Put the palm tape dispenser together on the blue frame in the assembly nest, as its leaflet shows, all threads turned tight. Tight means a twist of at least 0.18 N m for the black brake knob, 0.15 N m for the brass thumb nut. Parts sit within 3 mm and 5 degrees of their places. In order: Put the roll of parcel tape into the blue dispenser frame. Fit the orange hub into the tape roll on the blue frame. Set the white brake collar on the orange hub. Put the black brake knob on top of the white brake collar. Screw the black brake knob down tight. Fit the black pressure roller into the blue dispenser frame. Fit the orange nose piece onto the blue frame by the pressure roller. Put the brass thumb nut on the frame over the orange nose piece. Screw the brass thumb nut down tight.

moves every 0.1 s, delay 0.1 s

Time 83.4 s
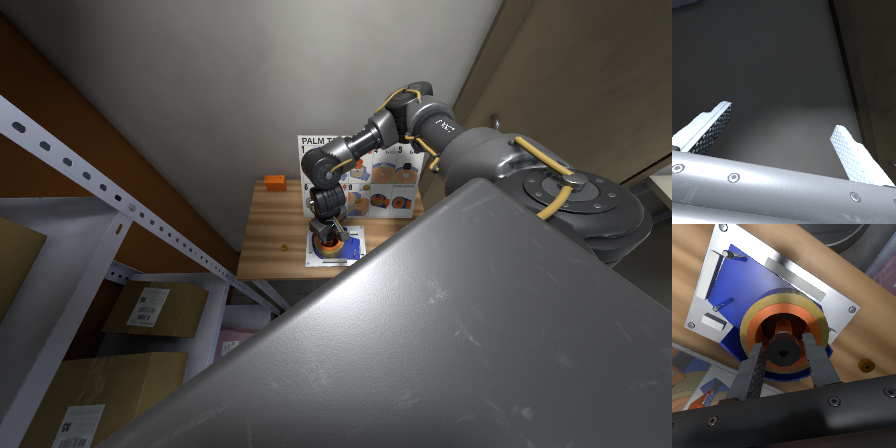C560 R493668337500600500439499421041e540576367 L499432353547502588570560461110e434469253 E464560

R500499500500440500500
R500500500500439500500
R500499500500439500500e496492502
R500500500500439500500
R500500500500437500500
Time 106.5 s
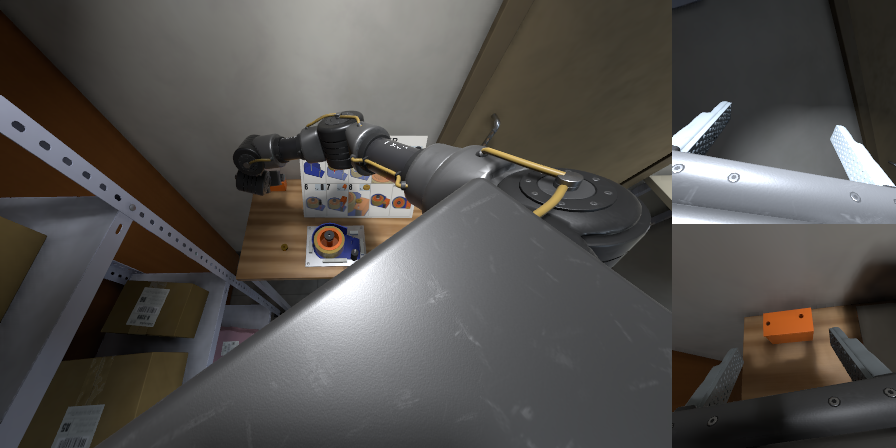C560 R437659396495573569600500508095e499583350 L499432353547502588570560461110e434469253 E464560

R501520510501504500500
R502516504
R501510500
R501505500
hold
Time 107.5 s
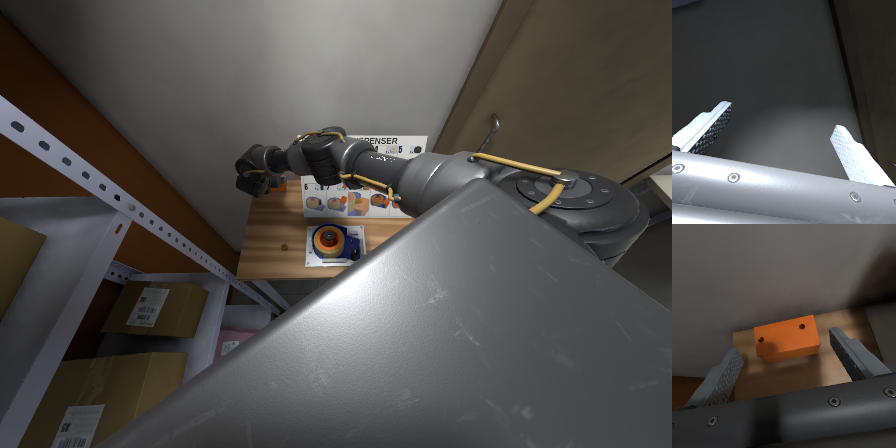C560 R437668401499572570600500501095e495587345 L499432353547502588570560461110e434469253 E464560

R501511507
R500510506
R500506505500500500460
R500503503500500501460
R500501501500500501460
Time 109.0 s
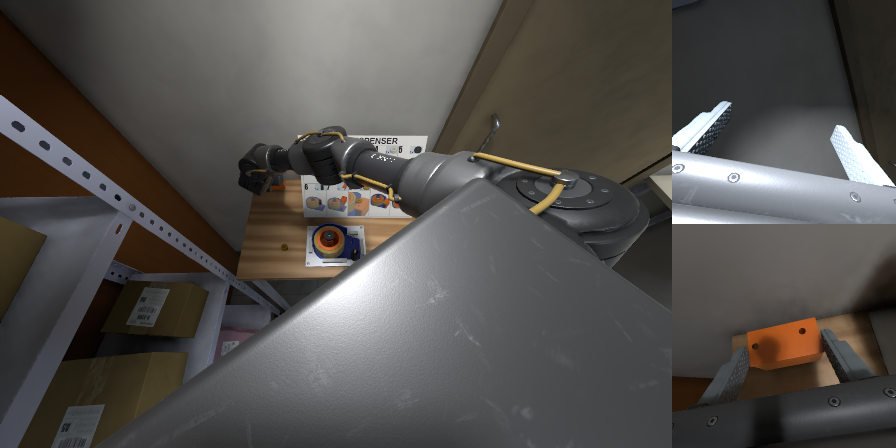C560 R437665401495572570600500506078e498586348 L499432353547502588570560461110e434469253 E464560

R504477455500485500500
R510484452500482500500e531494520
R521488454500480499500
R531490459500479499500
R538491464500478500500
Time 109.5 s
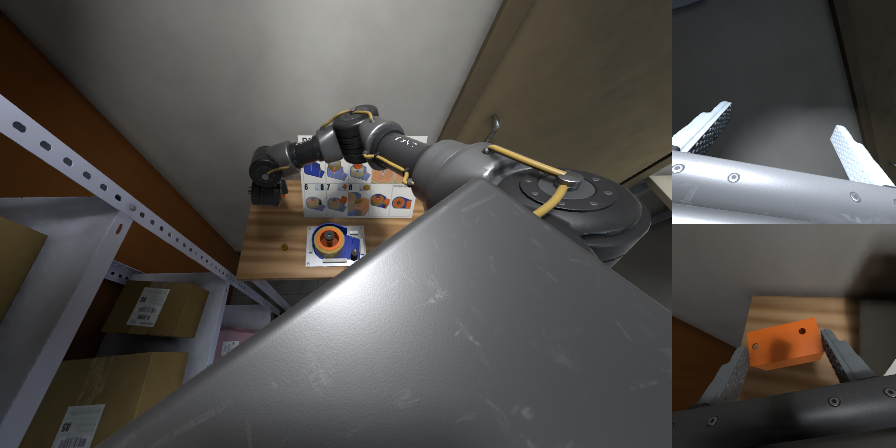C560 R442657380476571566594500534078e512583357 L499432353547502588570560462110e434469254 E464560

R542492467500477500500
R544492468499476499500
R544492468499476499500
R544492469499476500500
R545492471499476500500e576487503
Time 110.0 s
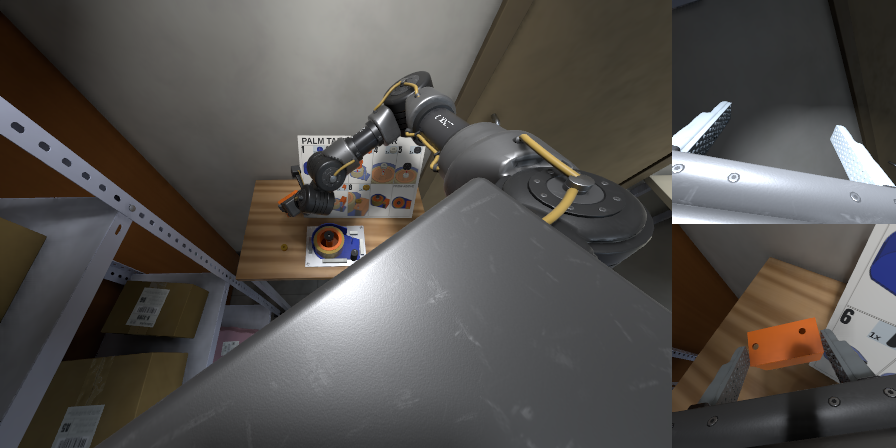C560 R466652361451572549570499572078e547570369 L499432353547502588570560461110e434469253 E464560

R545491473499476501500e583500492
R547490473500476501500e587505483
R548490473501476501500e584503476
R548492472500477501500e575495473
R548494472500478501500e565487472
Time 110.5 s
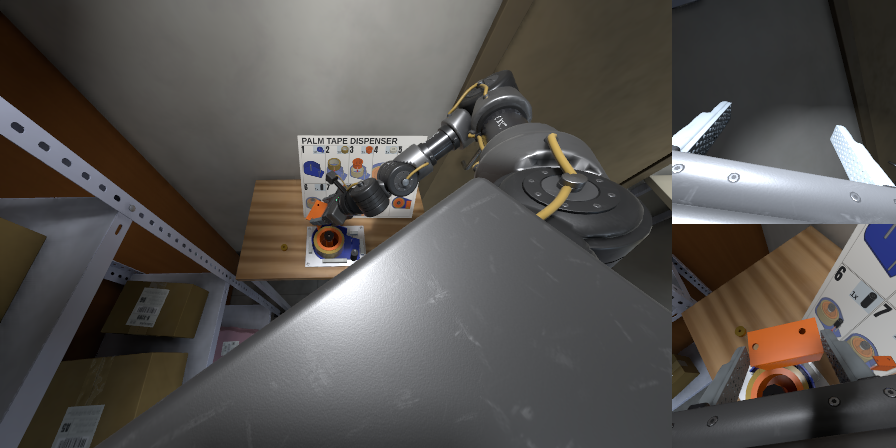C560 R487648348436572527539500592078e580570363 L499432353547502588570560461110e433469253 E464560

R547495472500480501500e557482472
R546498473500482500500e553484469
R544500476500485500500
R537504481500489500500
R526507486499492500500
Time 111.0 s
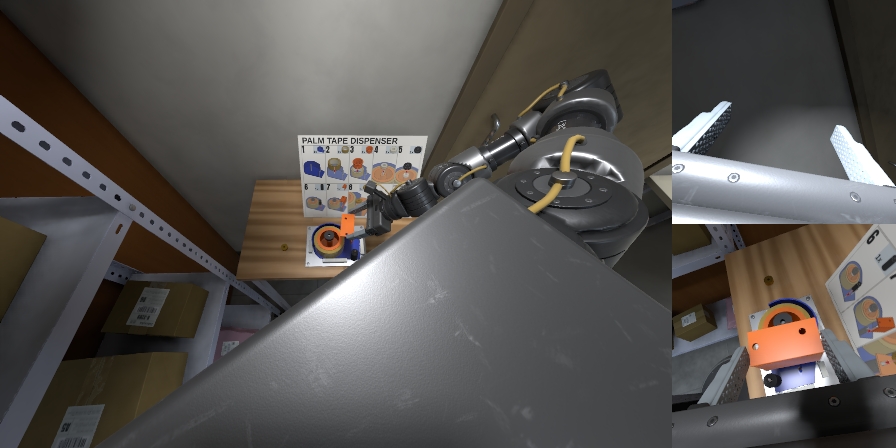C560 R511647335430572506509500600078e609563347 L499432353547502588570560461110e434469253 E464560

R513509492
R505509497
R500506499
R500503500
hold
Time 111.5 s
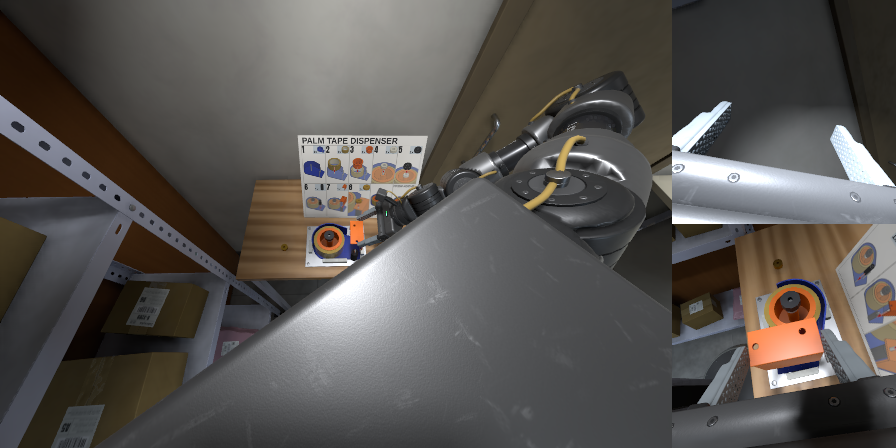C560 R516650332430572502504501600078e613562343 L499432353547502588570560461110e434469253 E464560

hold
hold
R499500500
R499503500
R499505500
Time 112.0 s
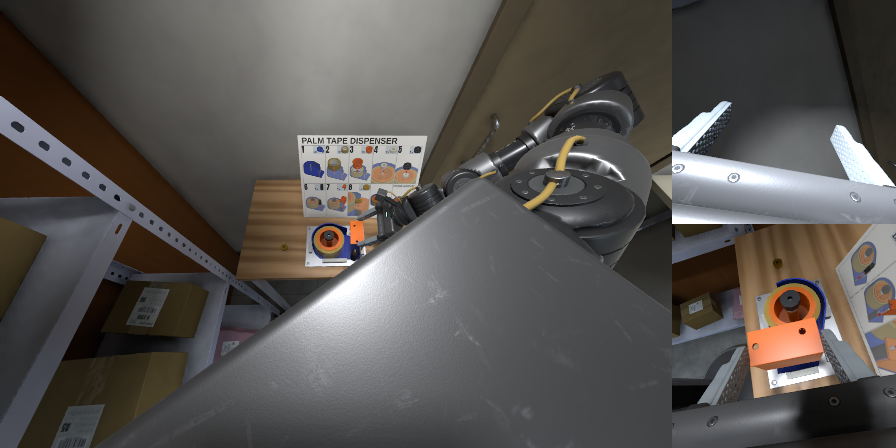C560 R516651332430572502504500600078e613562344 L499432353547502588570560461110e434469253 E464560

R500505500
R500504500501500500500
R500505500
R500506500
R500506500
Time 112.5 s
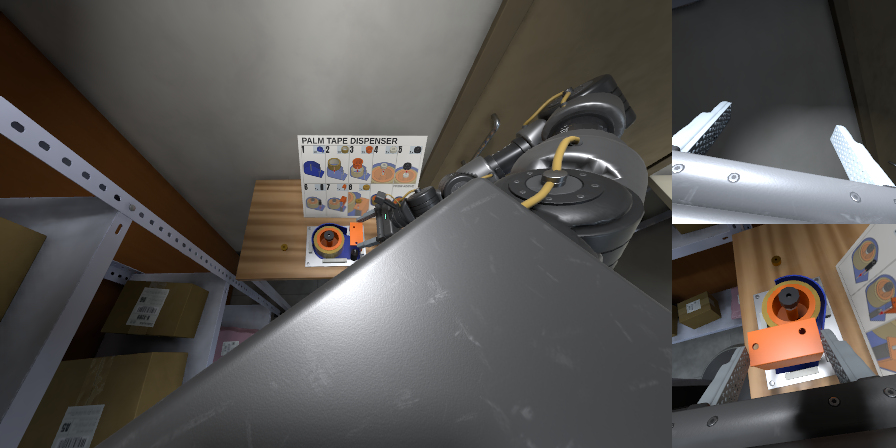C560 R516654332430572503504500600078e611564345 L499432353547502588570560461110e434469253 E464560

R500505499
R500505500
R500506500
R500506500
R500506500
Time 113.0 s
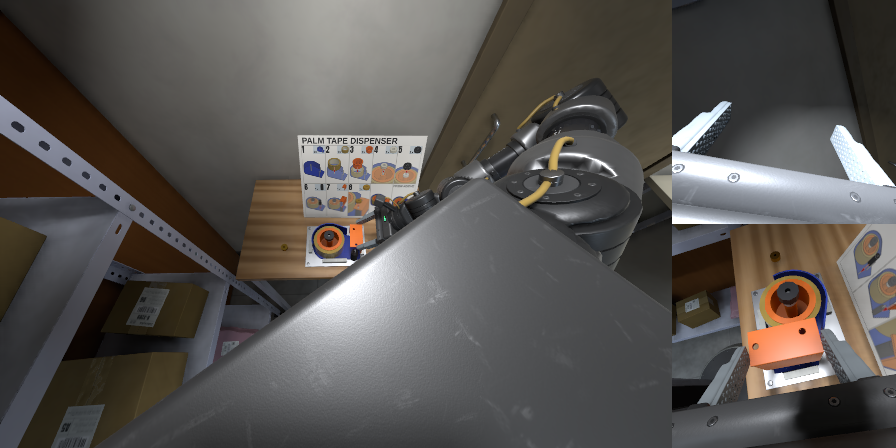C560 R516657332430572503503500600078e610565345 L499432353547502588570560461110e434469253 E464560

R500506500
R499505500
R500505500
R500506500
R500506500
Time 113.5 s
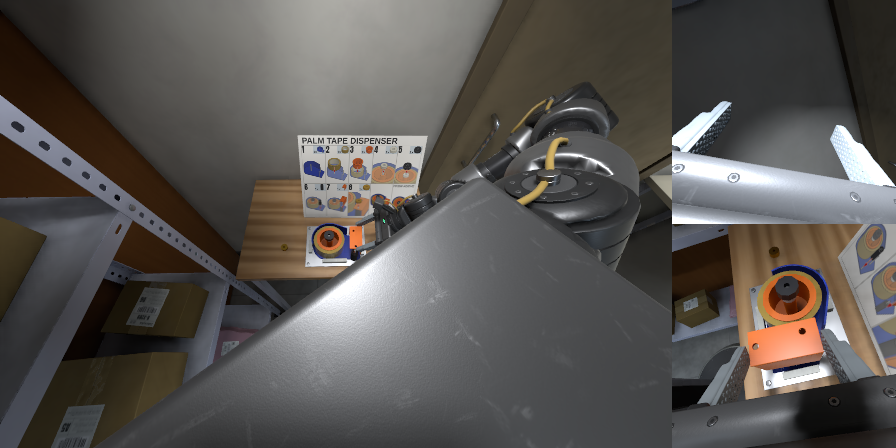C560 R516660332430572502503500600078e609568346 L499432353547502588570560461110e434469253 E464560

R500506500
R500506500
R500506500
R500505500
R500505500
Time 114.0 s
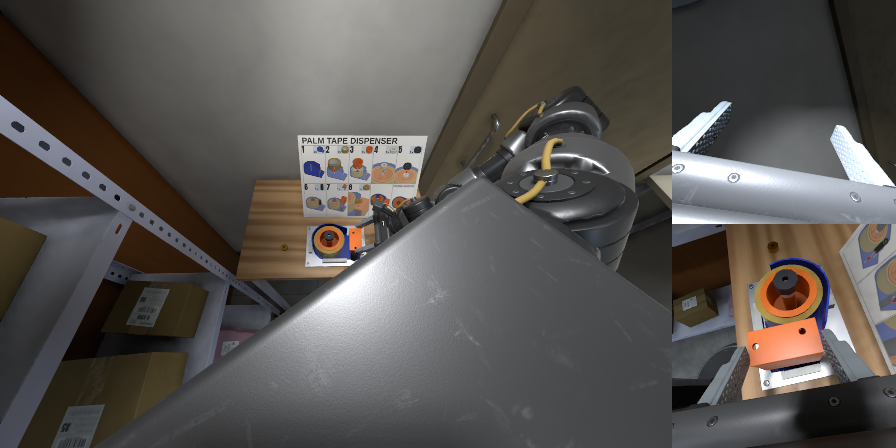C560 R516663332430572503503500600078e607570347 L499432353547502588570560461110e434469253 E464560

R500506500
R500506500
R500506500
R500506500
R500506500
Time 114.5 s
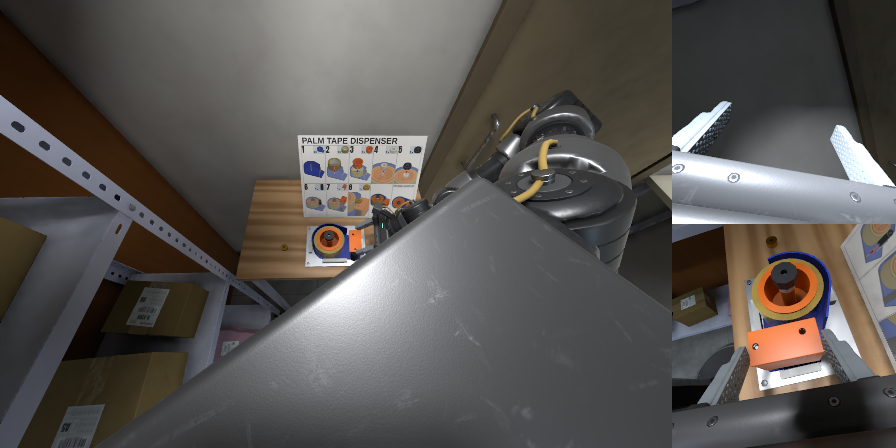C560 R516666332430572503503500600078e606572347 L499432353547502588570560461110e434469253 E464560

R500505500
R500505500
R500506500
R500506500
R500505500
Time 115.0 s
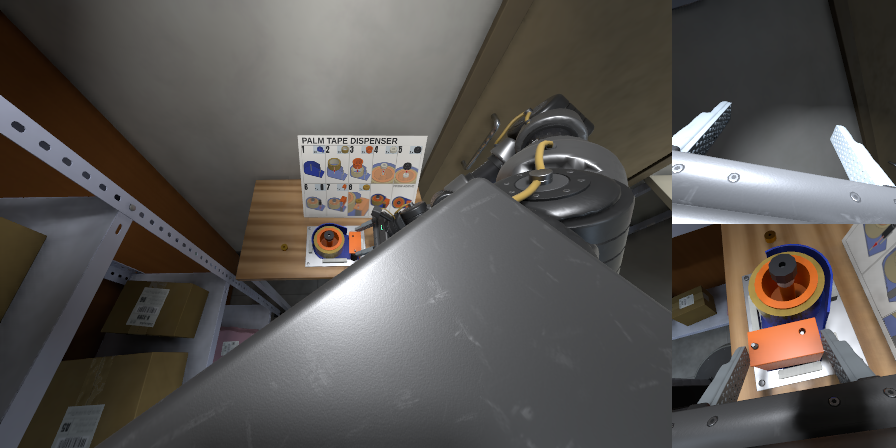C560 R516669332430572503503500600078e605574348 L499432353547502588570560461110e434469253 E464560

R500503500
hold
hold
R500501500500500500510
R500501500500500500509
hold
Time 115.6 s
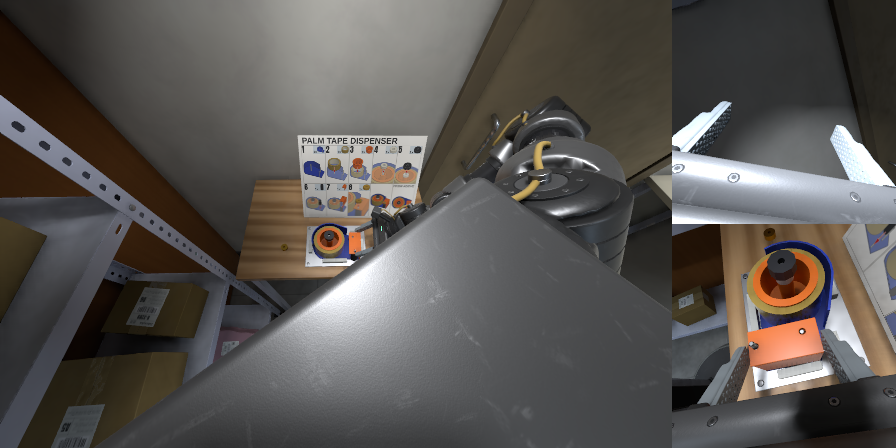C560 R516670332430572502503500600088e604574348 L499432353547502588570560461110e434469253 E464560

hold
R499494499
R498483499
R489477502500501499460
R473479505500502498460
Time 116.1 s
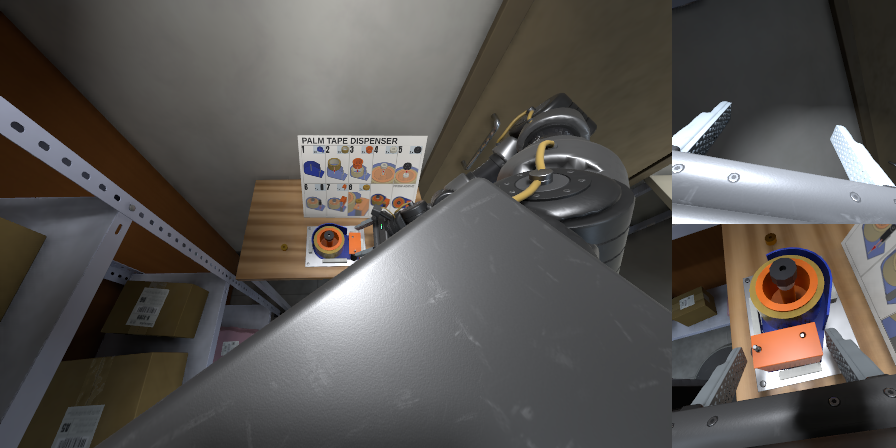C560 R514665332431572503504500600073e606572348 L499432353547502588570560461110e434469253 E464560

R458487508500502496468
R450496511500503495500
R448503511499504495500
R448507509499504495500
R447508507500504494500
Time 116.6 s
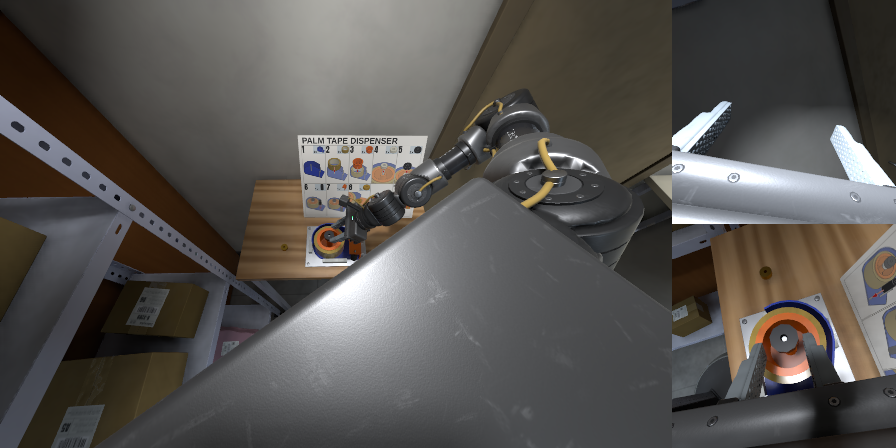C560 R490663337436577506510501600041e585577358 L499432353547502588570560461110e434469253 E464560

R448509504500504494500
R449509500500504494500
R450510495499504494500
R451512493499504495500
R456516491500504495500e438509497
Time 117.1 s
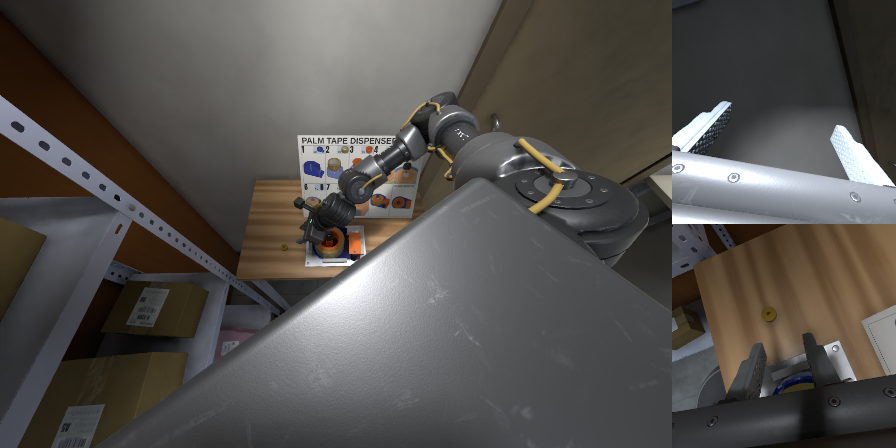C560 R466668338444583509516500599041e557581365 L499432353547502588570560461110e434469253 E464560

R465518491500503496500
R478518494
R489517497500501499500
R496512499
R500508499
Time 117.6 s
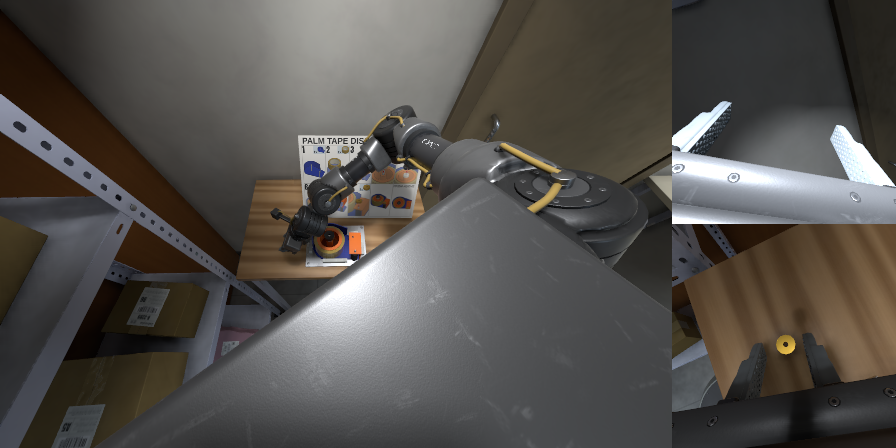C560 R453678335449585511520500598041e536588362 L499432353547502588570560461110e434469254 E464560

hold
hold
hold
R498503500500495500500
R496507501500490500500
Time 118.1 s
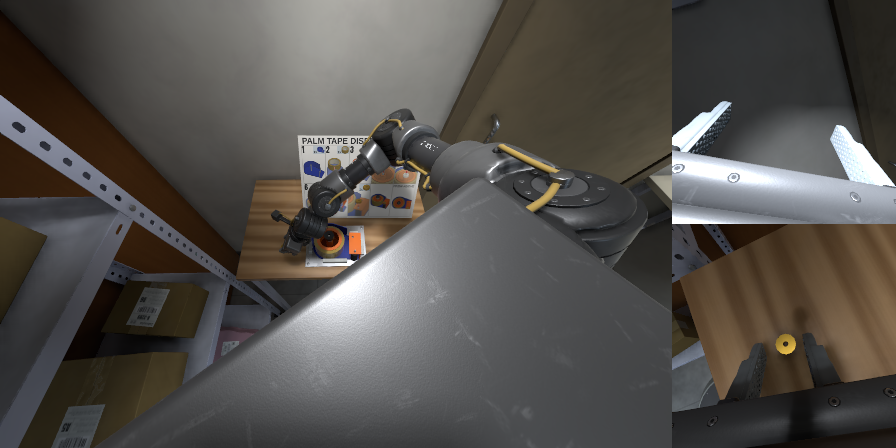C560 R453679335448585509518500598041e536589361 L499432353547502588570560461110e434469254 E464560

R495510501500491500500
R495511501500495500500
R495510500
R496507500500499500500
R498504499
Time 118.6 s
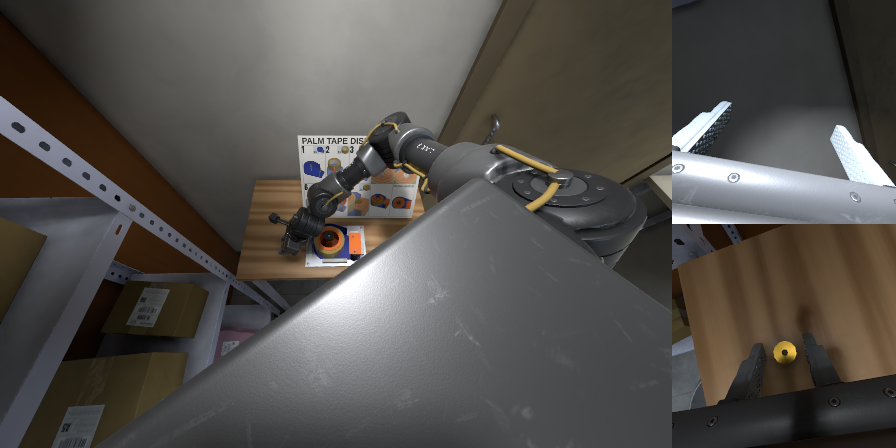C560 R450684335448585505509500600041e534590360 L499432353547502588570560461110e434469253 E464560

hold
hold
R500500500500500500460
hold
hold
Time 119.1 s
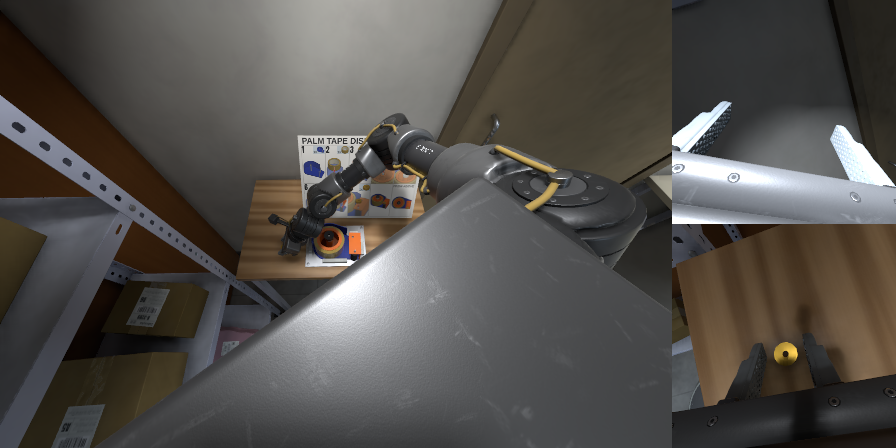C560 R450684335448585504508500600030e533591360 L499432353547502588570560461110e434469253 E464560

R500500500
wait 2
R500498500
R502489500
R506479499
R519472496500498500500
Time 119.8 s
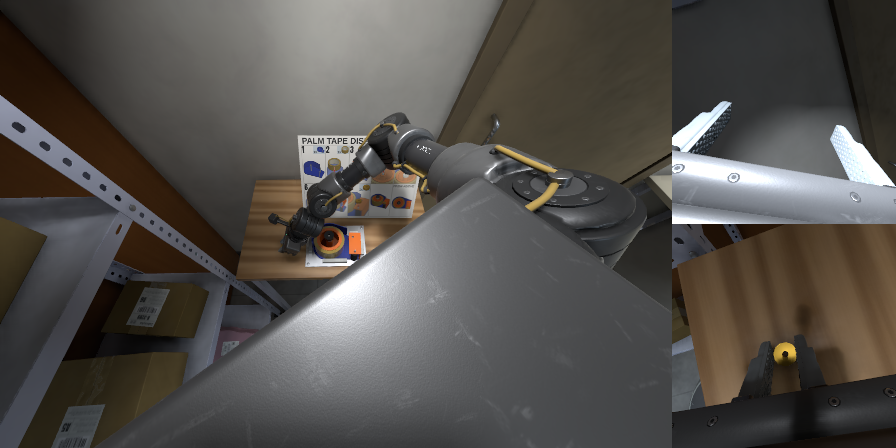C560 R451682335448585505508500600024e535588361 L499432353547502588570560461110e434469253 E464560

R532469494500496500500
R542471493499494500500e537476512
R546474492499493500500
R548477491500493500500
R549479491500493500500
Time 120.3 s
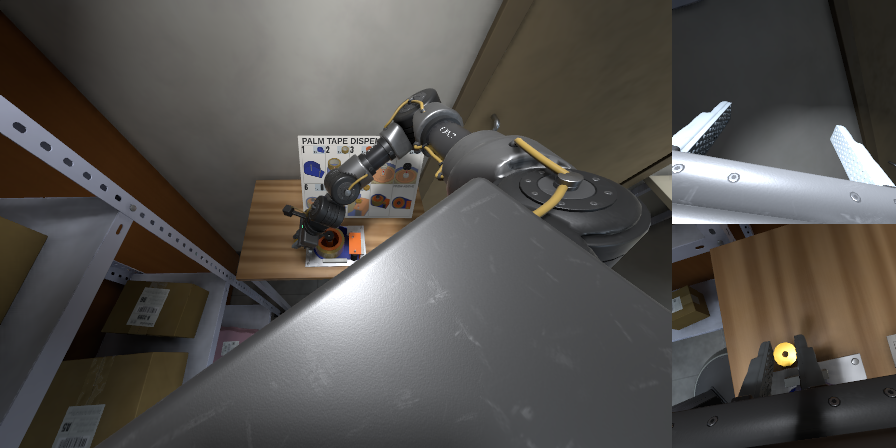C560 R469667332447585500500500600024e555578366 L499432353547502588570560461110e433469253 E464560

R549480491500493500500
R549482491500493500500
R551484490500493499500
R550486491499493499500
R549493491499494500500
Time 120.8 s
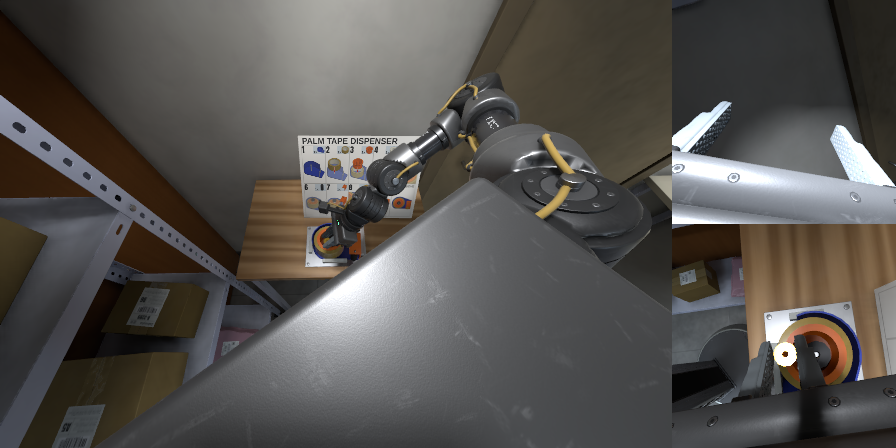C560 R492658327448585495489499599024e577571364 L499432353547502588570560461110e434469253 E464560

R544500492500495500500
R532509494500496500500
R519514497e515500492
R507514499
R501510500
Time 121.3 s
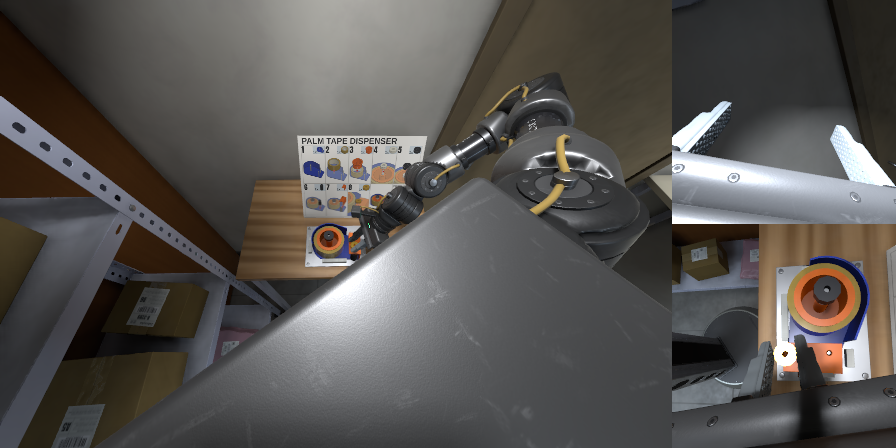C560 R512660324449585490481500598024e597568355 L499432353547502588570560461110e433469254 E464560

R499506500
hold
hold
hold
hold
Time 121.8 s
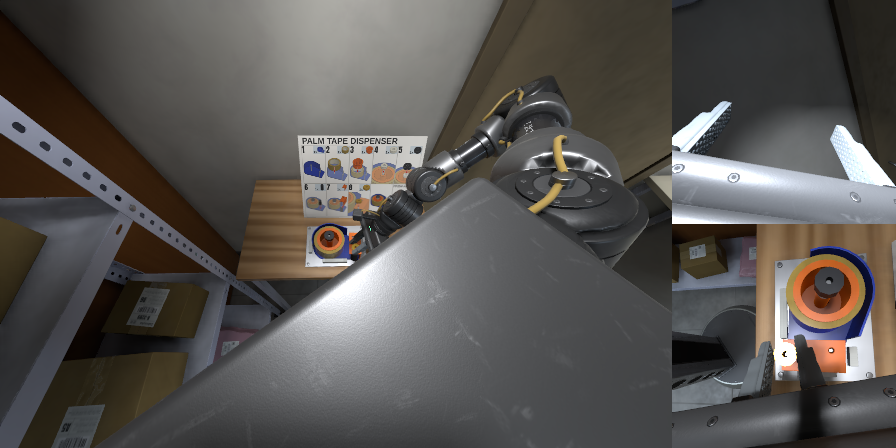C560 R512662324449585490481500598024e596569355 L499432353547502588570560461110e434469253 E464560

R500501500
R500503500
R500505499
R500506499
R500506500
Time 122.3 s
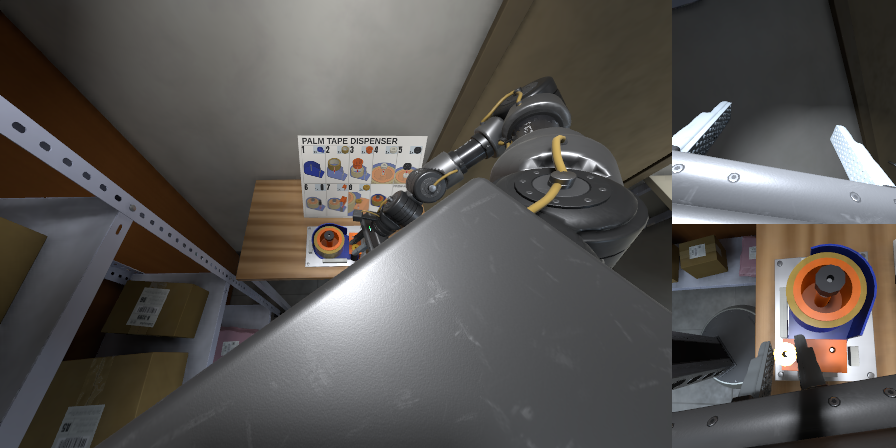C560 R512664323449585490481500598024e596570355 L499432353547502588570560461110e434469253 E464560

R500505500
R500505500
R500505500
R500505500
R500505500
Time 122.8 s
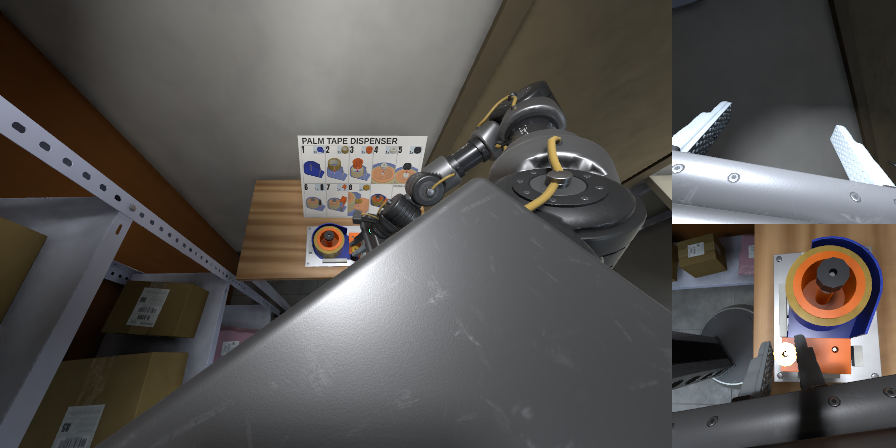C560 R512667323449585490481500598024e595572355 L499432353547502588570560461110e434469253 E464560

R500504500
R500500500
hold
hold
hold
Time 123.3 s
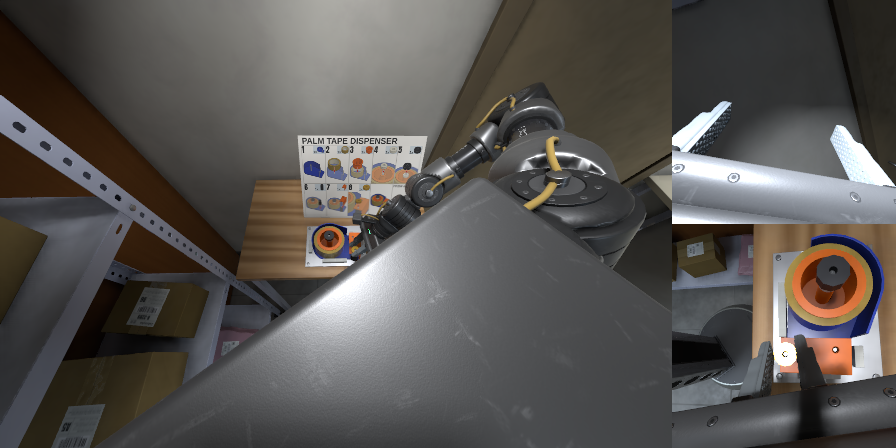C560 R512667324449585490481500598024e595572355 L499432353547502588570560461110e434469253 E464560

hold
hold
R500500500500509500500
R500500501500518500500
R500500501500525500500
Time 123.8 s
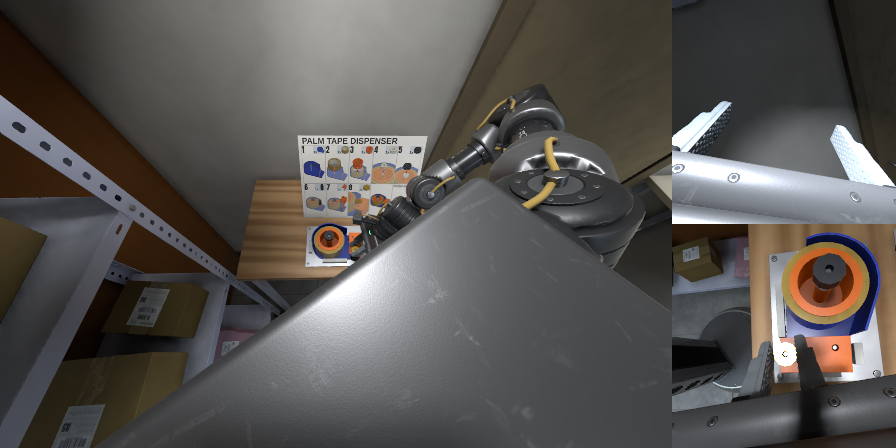C560 R512667324448585496493500600024e596574354 L499432353547502588570560461110e434469253 E464560

R500500501500529500500
R500500501500529500500
R500500501500526500500
R500500501500519500500
R500500500500512500510
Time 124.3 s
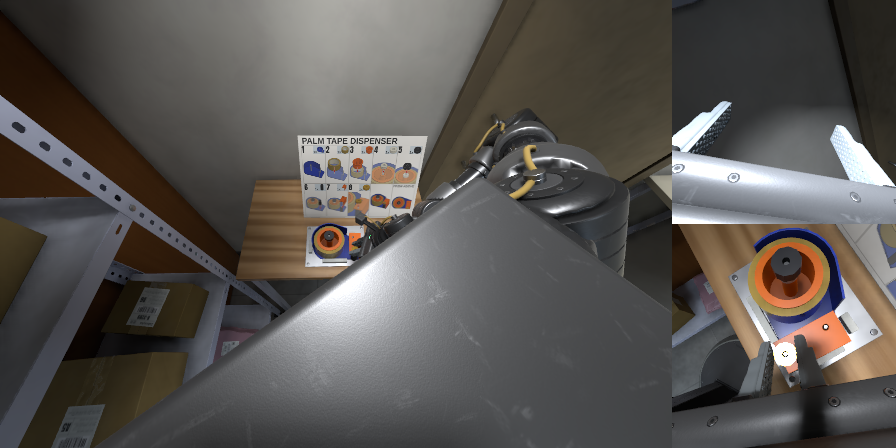C560 R512667325451585520537500593024e597584349 L499432353547502588570560461110e434469253 E464560

R500500500500506500508
hold
hold
R499500499499500499500
R499501497497500495500e480490517
